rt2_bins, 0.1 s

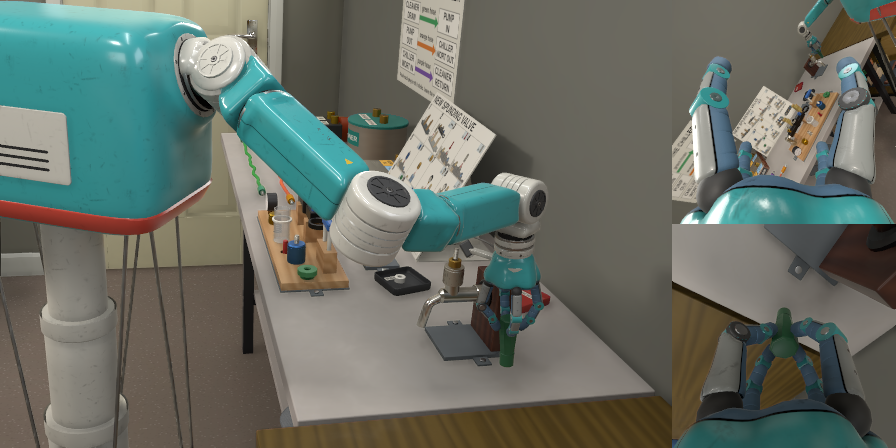R 114 -714 996, 3 -7 -100, 27 -96 8, 24, tips 0 -18 122, 19 0 122, 0 19 122, -18 0 122. L 438 186 1301, -18 -98 -7, -98 18 -4, 126, tips 0 73 123, 73 0 123, 0 -73 123, -73 0 123. Base. Camera -998 -710 1561, 90 24 -36, 27 -96 5

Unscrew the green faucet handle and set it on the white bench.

0 128 128 121 131 130 115 237 128 128 128 128 128 128 128 128 128 128 128 128 128 128 128 128 128 128 0 128 128 128 128 128 128 128 128 128 128 128 128 128 128 128
